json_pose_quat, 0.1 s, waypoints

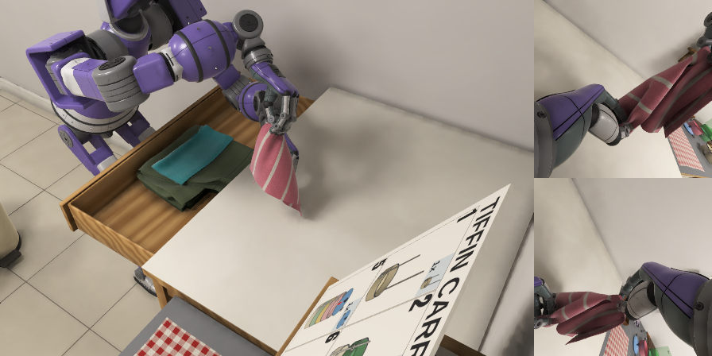R 640 -98 1077, 14 -54 -83, 99 7 11, 0, tips 17 46 121, 21 60 125, 3 59 124, -13 55 122. L 609 -79 907, 9 -94 -32, -97 -16 20, 3, tips 16 -41 121, 21 -58 124, 4 -61 124, -13 -59 122. Base. Camera 1134 -821 1744, -43 59 -68, 83 56 -3
{"right": {"position": [0.640, -0.098, 1.077], "rotation": [0.245, 0.663, 0.690, -0.153], "gripper": 0.000, "thumb": [0.017, 0.046, 0.121], "index": [0.021, 0.060, 0.125], "middle": [0.003, 0.059, 0.124], "ring": [-0.013, 0.055, 0.122]}, "left": {"position": [0.609, -0.079, 0.907], "rotation": [0.435, 0.656, -0.482, 0.385], "gripper": 0.003, "thumb": [0.016, -0.041, 0.121], "index": [0.021, -0.058, 0.124], "middle": [0.004, -0.061, 0.124], "ring": [-0.013, -0.059, 0.122]}, "base": [0.000, 0.000, 0.000]}

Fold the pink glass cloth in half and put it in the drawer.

{"right": {"position": [0.640, -0.097, 1.077], "rotation": [0.245, 0.663, 0.690, -0.152], "thumb": [0.019, 0.065, 0.111], "index": [0.020, 0.044, 0.118], "middle": [0.004, 0.052, 0.121], "ring": [-0.013, 0.056, 0.122]}, "left": {"position": [0.609, -0.080, 0.907], "rotation": [0.433, 0.655, -0.484, 0.385], "gripper": 0.013, "thumb": [0.015, -0.032, 0.124], "index": [0.021, -0.062, 0.125], "middle": [0.004, -0.063, 0.125], "ring": [-0.013, -0.063, 0.122]}}
